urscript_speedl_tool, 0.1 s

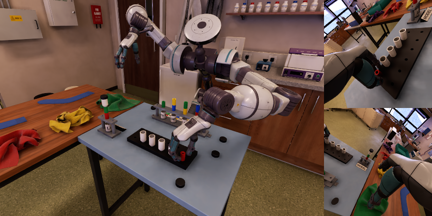R -188 223 1037, 0 100 0, -59 0 -81, 119, tips 21 -14 152, 30 130 154, 6 130 155. L 90 472 544, 0 100 0, 91 0 41, 31, tips 21 -32 153, 33 -84 155, 9 -84 154. Camera 1374, 0 45 90, 100 -1 0

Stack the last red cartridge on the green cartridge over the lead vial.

speedl(in_tool([0.000, 0.000, 0.000, 0.00, 0.00, 0.00]), a=5) # right
rq_move(0) # right
set_thumb([0.000, 0.000, 0.000]) # right
set_index([0.000, 0.000, 0.000]) # right
set_middle([0.000, 0.000, 0.000]) # right
speedl(in_tool([-0.008, 0.008, 0.010, -0.12, -0.02, 0.00]), a=5) # left
rq_move(206) # left
set_thumb([0.000, -0.010, 0.000]) # left
set_index([0.000, 0.020, 0.000]) # left
set_middle([0.000, 0.020, 0.000]) # left
